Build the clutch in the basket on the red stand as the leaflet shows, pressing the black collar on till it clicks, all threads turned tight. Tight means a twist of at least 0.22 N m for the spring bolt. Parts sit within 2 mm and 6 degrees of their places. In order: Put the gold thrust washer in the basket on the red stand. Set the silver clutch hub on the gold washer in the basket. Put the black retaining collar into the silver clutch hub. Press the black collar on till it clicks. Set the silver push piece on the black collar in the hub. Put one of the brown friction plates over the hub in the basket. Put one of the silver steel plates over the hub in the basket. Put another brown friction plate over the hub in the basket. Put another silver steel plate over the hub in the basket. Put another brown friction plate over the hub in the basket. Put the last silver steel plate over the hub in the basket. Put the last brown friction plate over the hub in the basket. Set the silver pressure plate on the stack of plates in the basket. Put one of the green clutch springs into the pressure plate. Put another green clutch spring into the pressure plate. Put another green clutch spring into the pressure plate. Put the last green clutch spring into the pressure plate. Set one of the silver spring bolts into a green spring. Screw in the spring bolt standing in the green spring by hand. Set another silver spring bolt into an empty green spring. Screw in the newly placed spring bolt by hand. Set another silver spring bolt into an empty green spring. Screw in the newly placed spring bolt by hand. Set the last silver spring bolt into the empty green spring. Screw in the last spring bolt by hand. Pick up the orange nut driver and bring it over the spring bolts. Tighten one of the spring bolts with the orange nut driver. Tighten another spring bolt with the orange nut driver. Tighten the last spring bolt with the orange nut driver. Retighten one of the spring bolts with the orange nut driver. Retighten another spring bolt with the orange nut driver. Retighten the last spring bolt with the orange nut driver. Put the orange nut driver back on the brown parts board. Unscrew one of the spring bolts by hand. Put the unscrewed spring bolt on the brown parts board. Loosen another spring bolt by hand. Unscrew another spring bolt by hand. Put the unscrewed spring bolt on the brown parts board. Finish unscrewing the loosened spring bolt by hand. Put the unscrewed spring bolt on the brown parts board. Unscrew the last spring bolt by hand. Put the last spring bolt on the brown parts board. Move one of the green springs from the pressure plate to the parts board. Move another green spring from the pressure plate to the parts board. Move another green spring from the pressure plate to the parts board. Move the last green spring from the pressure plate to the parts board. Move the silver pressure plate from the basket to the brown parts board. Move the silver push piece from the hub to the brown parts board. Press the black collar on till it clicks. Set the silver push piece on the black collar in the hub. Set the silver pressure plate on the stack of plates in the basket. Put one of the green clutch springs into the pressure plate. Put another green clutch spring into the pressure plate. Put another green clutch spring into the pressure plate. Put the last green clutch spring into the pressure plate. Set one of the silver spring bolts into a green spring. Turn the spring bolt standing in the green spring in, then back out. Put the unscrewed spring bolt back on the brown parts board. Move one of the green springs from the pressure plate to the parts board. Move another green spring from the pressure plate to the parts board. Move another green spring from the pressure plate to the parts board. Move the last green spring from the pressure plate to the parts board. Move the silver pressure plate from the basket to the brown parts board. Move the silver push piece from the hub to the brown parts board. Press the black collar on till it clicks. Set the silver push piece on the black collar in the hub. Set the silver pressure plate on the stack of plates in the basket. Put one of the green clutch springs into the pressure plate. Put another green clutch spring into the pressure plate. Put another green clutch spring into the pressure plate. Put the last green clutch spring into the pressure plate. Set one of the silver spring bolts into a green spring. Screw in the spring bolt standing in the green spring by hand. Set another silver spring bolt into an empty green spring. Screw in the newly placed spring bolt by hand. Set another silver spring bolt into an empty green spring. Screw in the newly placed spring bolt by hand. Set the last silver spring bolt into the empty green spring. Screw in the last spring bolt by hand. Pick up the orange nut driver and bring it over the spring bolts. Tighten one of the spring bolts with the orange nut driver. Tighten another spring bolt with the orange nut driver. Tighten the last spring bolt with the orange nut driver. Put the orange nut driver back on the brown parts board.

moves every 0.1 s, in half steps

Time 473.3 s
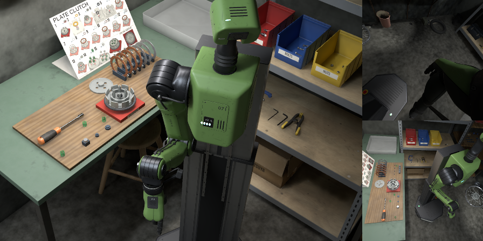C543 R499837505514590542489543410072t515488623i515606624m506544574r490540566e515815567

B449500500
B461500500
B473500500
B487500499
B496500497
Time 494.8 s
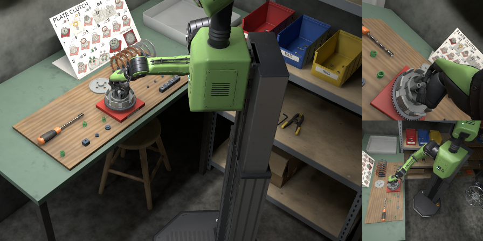C543 R451838657502600509419497559005t518532606i519559607m506544566r490542558e539801665

hold
hold
R500504504
R498504506
hold
R496502504
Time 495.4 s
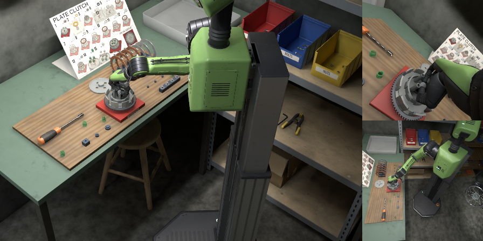C543 R451838658502600509419496559004t518532607i519559607m506544565r490542558e539801665

R496502502
R498502498
R500500496500498500500t499503498i500497500
R502498496t499502498i500498501m500500501r500500501
Rm500500502
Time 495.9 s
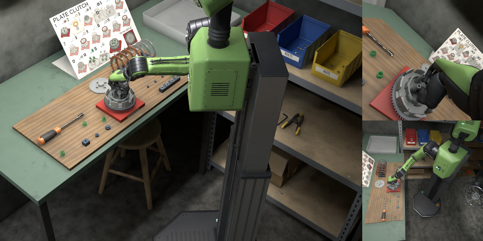C543 R450839658502600509419497558003t517533606i518558607m506544565r490542558e539802664

R504500498t500502499i500497499r500500502
R504500500m500500502r500499502
R502500502t500502500i500497499m500500501
hold
Rt500502499r500500499
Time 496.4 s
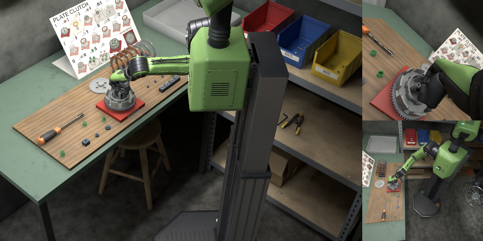C543 R451839658502600509419496558001t517534606i519556607m506544567r490541560e539801665

R500500500t501503499m500500499
R500492500500502500500
R500482500500506500500i501497499
R500474500500510502500
R500468498500510502500t500501500
